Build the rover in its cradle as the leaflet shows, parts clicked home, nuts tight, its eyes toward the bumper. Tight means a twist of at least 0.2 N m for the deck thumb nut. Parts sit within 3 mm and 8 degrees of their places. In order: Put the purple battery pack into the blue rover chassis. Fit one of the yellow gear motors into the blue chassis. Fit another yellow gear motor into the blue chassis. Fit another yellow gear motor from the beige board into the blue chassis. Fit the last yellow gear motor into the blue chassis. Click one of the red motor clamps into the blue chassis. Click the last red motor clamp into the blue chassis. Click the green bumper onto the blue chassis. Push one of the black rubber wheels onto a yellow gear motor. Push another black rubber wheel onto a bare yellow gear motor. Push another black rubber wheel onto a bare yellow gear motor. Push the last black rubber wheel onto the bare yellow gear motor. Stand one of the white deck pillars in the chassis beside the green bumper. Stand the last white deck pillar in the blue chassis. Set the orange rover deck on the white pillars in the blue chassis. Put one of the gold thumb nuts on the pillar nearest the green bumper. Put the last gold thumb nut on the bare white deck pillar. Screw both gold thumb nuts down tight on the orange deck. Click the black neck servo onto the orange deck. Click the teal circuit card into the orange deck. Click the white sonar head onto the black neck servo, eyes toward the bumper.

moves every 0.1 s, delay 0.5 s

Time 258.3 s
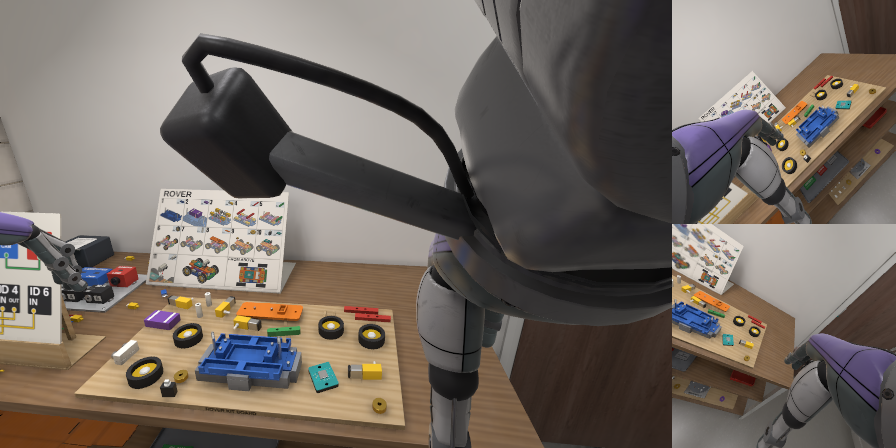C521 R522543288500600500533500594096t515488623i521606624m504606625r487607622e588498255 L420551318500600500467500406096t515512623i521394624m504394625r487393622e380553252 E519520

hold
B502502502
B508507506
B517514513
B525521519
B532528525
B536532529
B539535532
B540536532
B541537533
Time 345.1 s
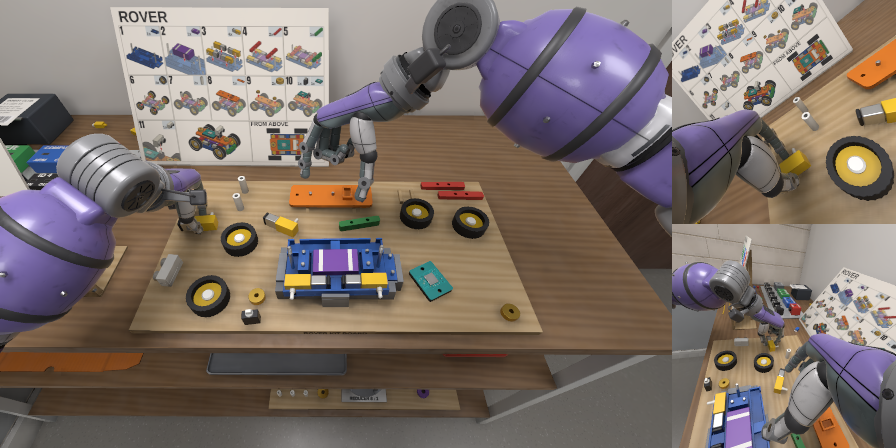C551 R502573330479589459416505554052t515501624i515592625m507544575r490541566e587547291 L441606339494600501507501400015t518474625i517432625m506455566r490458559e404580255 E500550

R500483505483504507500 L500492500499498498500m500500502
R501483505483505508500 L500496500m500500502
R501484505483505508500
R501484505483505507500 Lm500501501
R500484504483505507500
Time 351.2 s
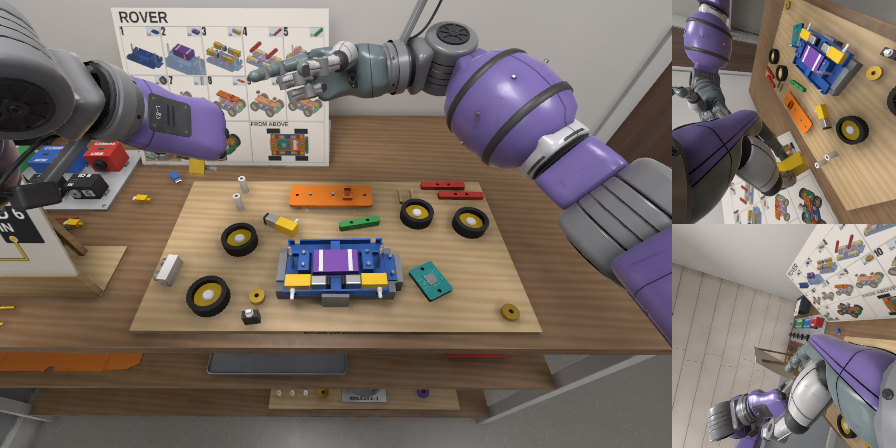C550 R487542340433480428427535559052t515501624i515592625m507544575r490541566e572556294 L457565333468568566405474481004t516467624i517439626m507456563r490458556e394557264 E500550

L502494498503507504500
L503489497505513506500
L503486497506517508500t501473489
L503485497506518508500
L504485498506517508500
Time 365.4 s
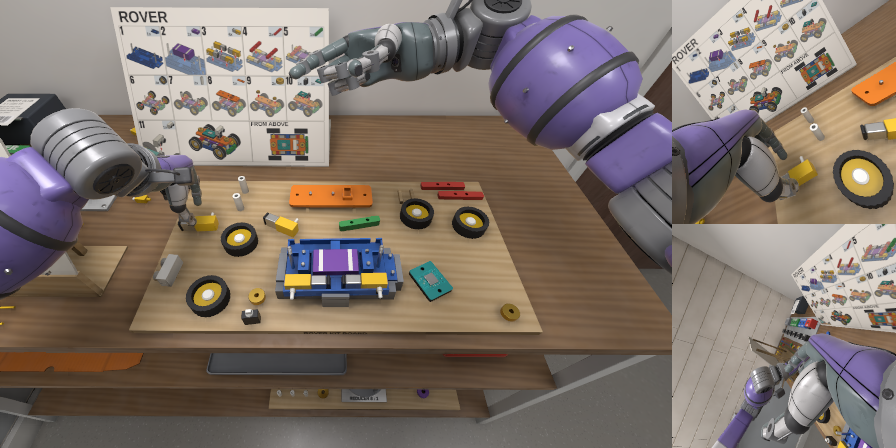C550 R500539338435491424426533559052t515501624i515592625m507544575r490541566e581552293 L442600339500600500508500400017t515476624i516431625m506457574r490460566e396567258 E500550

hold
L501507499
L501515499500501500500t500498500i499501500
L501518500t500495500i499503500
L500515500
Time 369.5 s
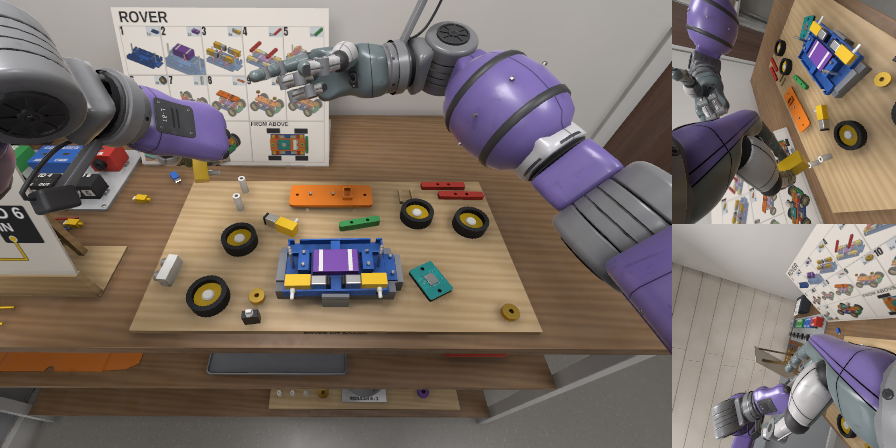C551 R488542340434480428427535558052t515501624i515592625m507544575r490541566e571557294 L456568334466573560406479473004t516466624i515438625m506455563r490458556e391549263 E500550

hold
L500499500500501501500
L501495499502507503500
L503489498505513506500
L504486497506516508500
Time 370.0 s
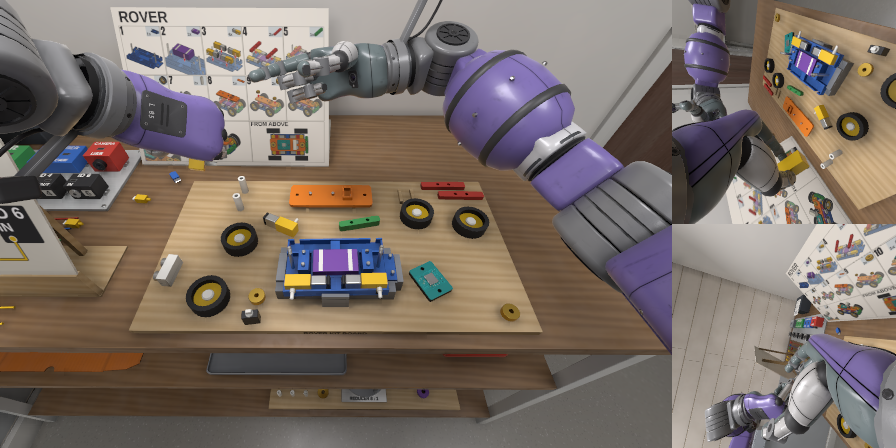C551 R488542340434480428427535558052t515501624i515592625m507544575r490541566e571557294 L457564333471566569405473486004t516466624i515438625m506455563r490458556e390548262 E500550

L504485497506517508500
L504485497506517508500
L503486497506517508500
L503486497506517509500
L503486498506517508500
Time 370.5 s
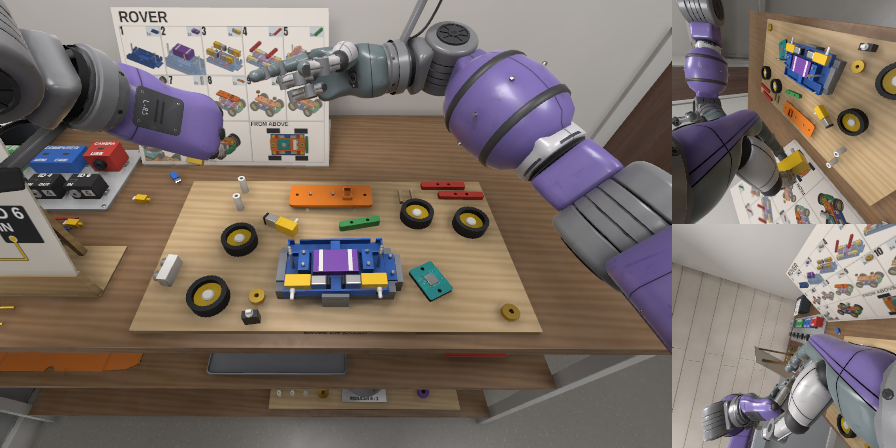C550 R488542340434480428427535558052t515501624i515592625m507544575r490541566e571557294 L459560333477560576406466498004t516466624i515438625m506455563r490458556e389546262 E500550

L503485498506517508500
L503485498506517508500e497491499
L503486498506517508500
L503485498507517508500
L503485498507517508500
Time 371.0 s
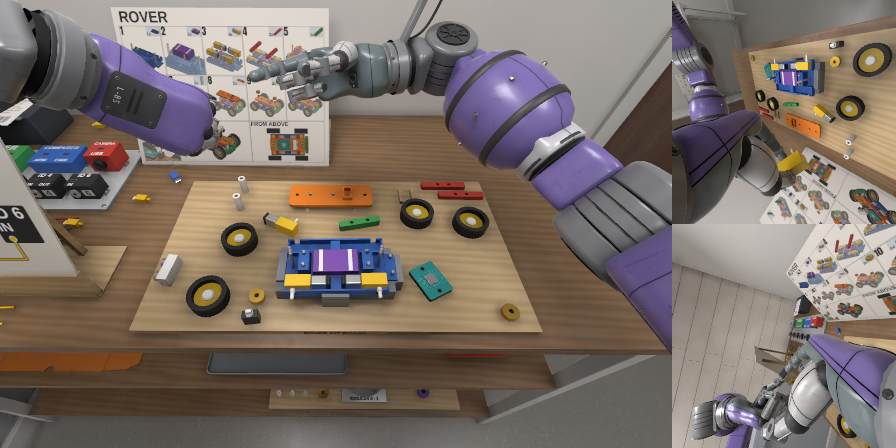C550 R488542340434480428427535558052t515501624i515592625m507544575r490541566e571557294 L461552332494549587416451522004t516466624i515438625m506455563r490458556e388543261 E500550

L503485499506517509500
L503486499506517509500
L504486499506517508500
L503486499507517508500
L504488498507517508500
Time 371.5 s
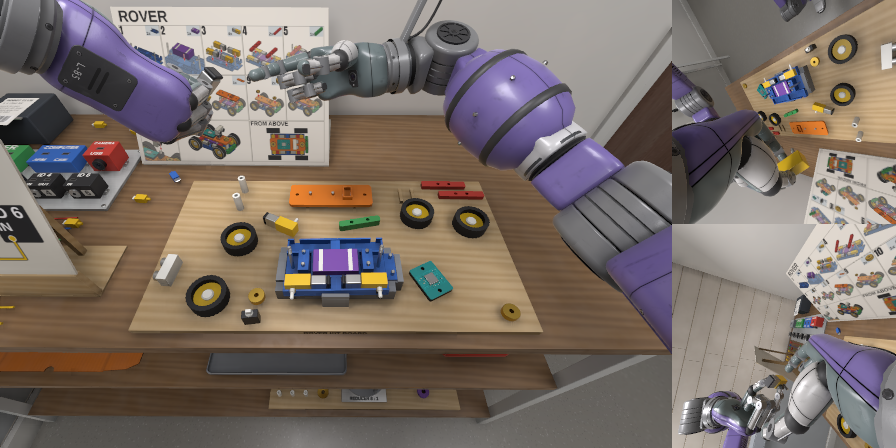C551 R488542340434480428427535558052t515501624i515592625m507544575r490541566e571557294 L463544330516539591434436539004t516466624i515438625m506455563r490458556e388539261 E500550

L505492498508516507500
L507497498508516506500
L508502497509517506500
L509506497510517505500
L510508497510516504500
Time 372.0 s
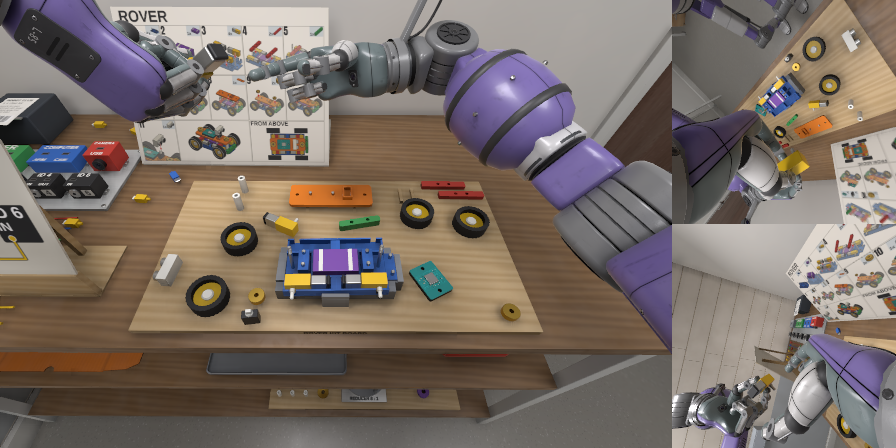C550 R488542340434480428427535558052t515501624i515592625m507544575r490541566e571557294 L466536330538533587458423548004t516466624i515438625m506455563r490458556e390537265 E500550

L511509498510514503500
L514509505507510502500
L515507511504506501500
R500500500499500500500 L511504510
hold
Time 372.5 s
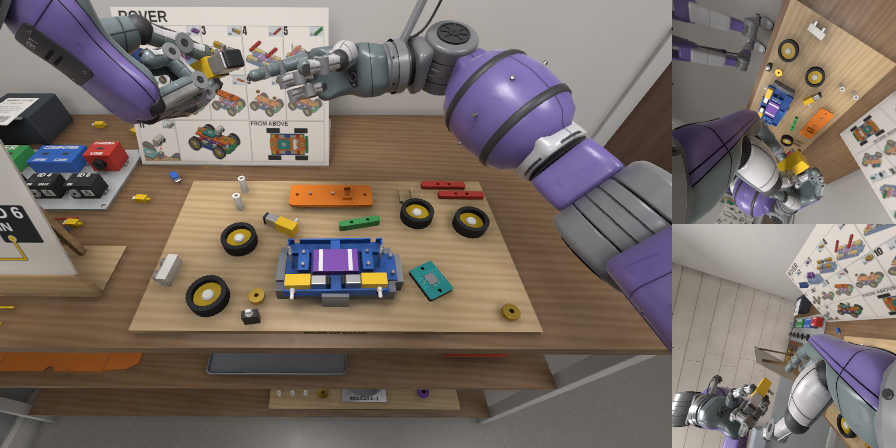C551 R488542340434480428427535558052t515501624i515592625m507544575r490541566e571557294 L471537328560524577480412543004t516466624i515438625m506455563r490458556e390539265 E500550

hold
L499500499
hold
hold
R504496497506499497500
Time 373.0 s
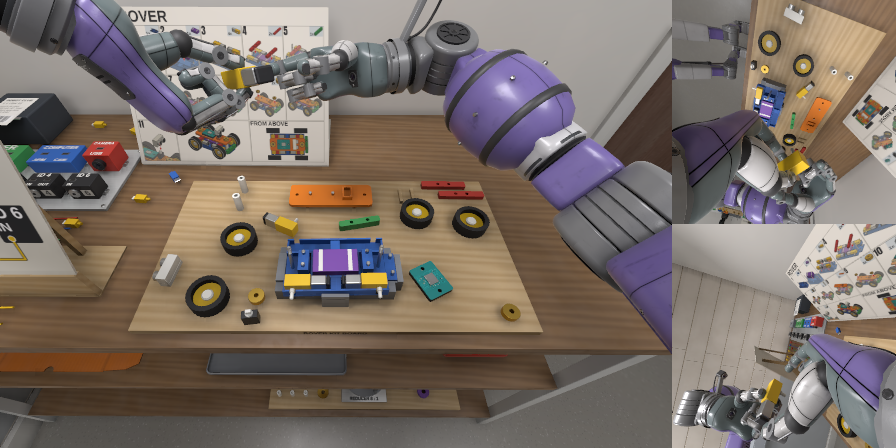C551 R487542340434480428427535558052t515501624i515592625m507544575r490541566e571557294 L477540331567520572486409538004t516466624i515438625m506455563r490458556e392542268 E500550

R507492494511497495500
R509493493515495493500
R508500494516495493500e506483503
R507506495518495492500
R505511496518495492500 L500499501499499500500
R504514496517495492500 L499495506496496499500
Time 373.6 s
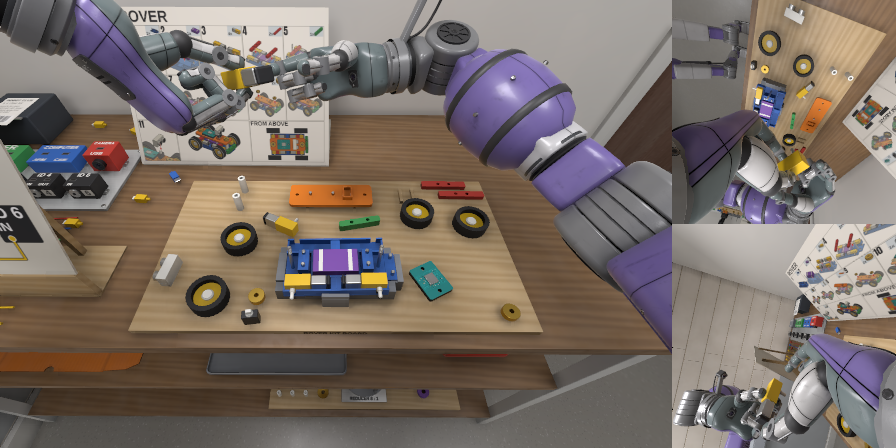C551 R489541339434485427427534559052t515501624i515592625m507544575r490541566e573555294 L477540331567520572486409538004t516466624i515438625m506455563r490458556e392542268 E500550

R503515496517495492500 L499491512492491498500
R504516496518495492500 L499492515489488497500
R504516496517495493500 L499496514488487496500
R503515495517495492500 L499503512487486496500
R503516495517495492500 L499510511487486497500
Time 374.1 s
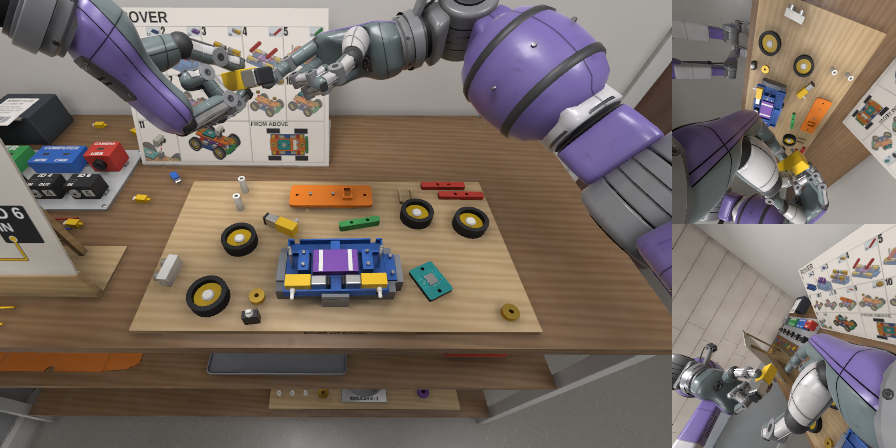C550 R492545336441516421425526561052t515501624i515592625m507544575r490541566e575549296 L477540331566520572486409539004t516466624i515438625m506455563r490458556e393542269 E500550

R503515496517495492500 L500515509487486497500e505499506
R503516496517495492500 L500519508487486496500
R503516495517495492500 L500521507487486496500
R503516494517495493500e511496496 L500521507487486496500
R504516494517495493500 L500521507487486496500
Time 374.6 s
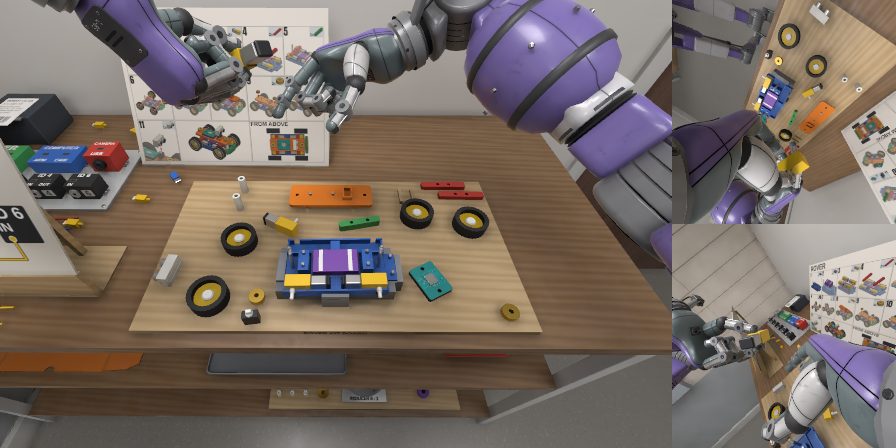C551 R494554334452548427423517561052t515501624i515592625m507544575r490541566e577547295 L476539338551533580470420552004t516466624i515438625m506455563r490458556e398540276 E500550

R504516494517495492500 L500522508487486497500
R503517494517495492500 L500521508488486497500
R503517494517495492500 L500521508487486496500
R503517494517495493500 L500521508487486496500
R503517494517495493500 L500521508487486496500
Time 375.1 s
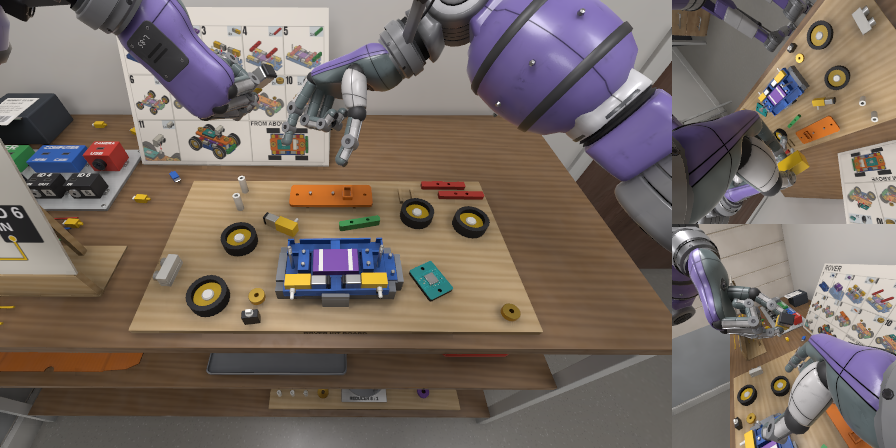C551 R496563332465572440420510559052t515501624i515592625m507544575r490541566e581546294 L475548342535548581452435559004t516466624i515438625m506455563r490458556e400541277 E500550

R504517493516495492500 L500521508488486497500
R505517492517495492500 L500522509488486497500
R505517492517495492500 L500522509487486496500
R505517493516495493500 L500521509487486496500
R504518494512496495500e508502495 L499521509487486496500
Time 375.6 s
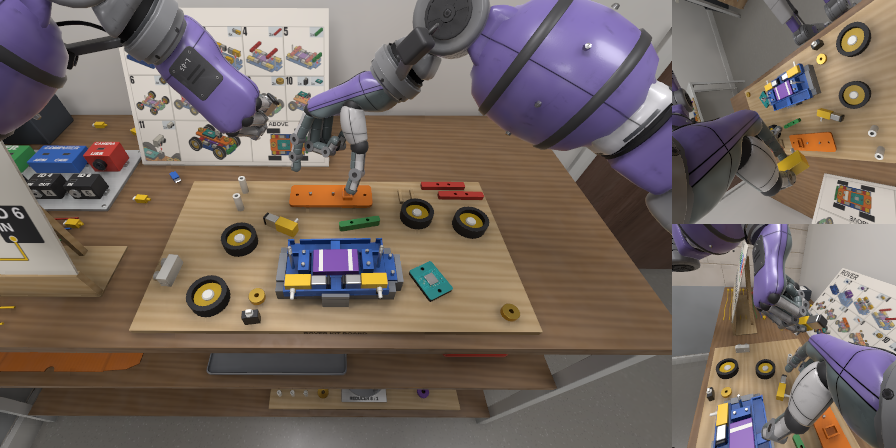C551 R499574330483593467415503552052t515501624i515592625m507544575r490541566e587546291 L474562347517566573432455557004t516466624i516438625m506455563r490458556e405545281 E500550

R502518496508498497500 L500521509488486496500
R501512498504499498500 L499522509487486496500
L499522509487486496500
L499522509487486497500
R500500500500500500500 L499522510487486497500e511503506
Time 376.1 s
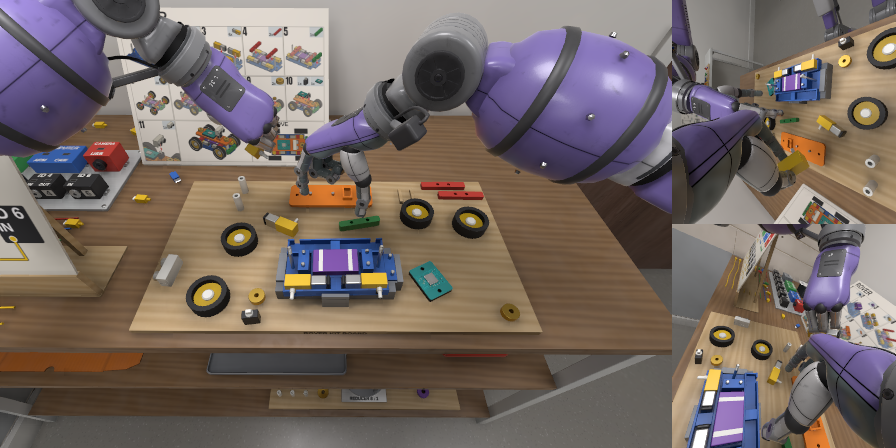C550 R502583327498600494411500545052t515501624i515592625m507544575r490541566e592547288 L474574351505581558416472546004t516466624i516438625m506455563r490458556e409549283 E500550

L498521511487486496500e512502506
L498520511488486496500
L499521511488486496500
L498522512488486497500
L498521513487486497500
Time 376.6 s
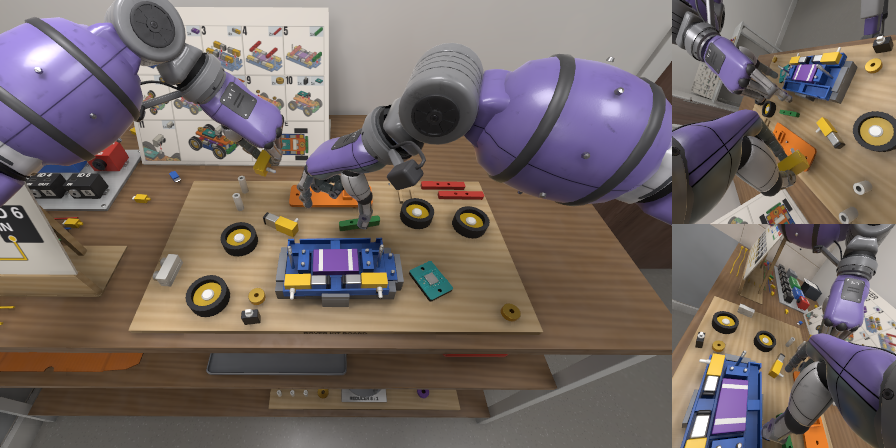C551 R503587326500600500410500544052t515501624i515592625m507544575r490541566e592548288 L473586355499593537405487528004t516466624i516438625m506455563r490458556e415552286 E500550

L498520512488487497500
L499521510491490497500
L499520506494493498500
L499513503
hold
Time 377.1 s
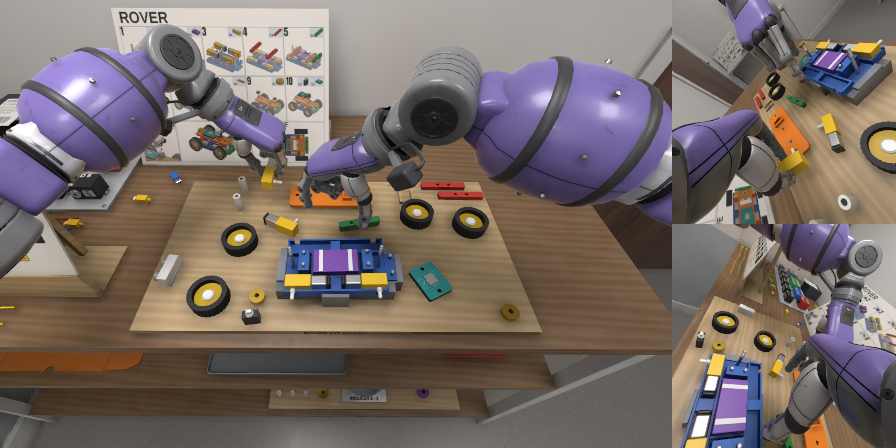C550 R503587326500600500410500544052t515501624i515592625m507544575r490541566e592548288 L472596359499599517400498507004t516466624i516438625m506455563r490458556e422554289 E500550

hold
hold
L502489498500496500500
L504478496500492500500
L507475493500487500500
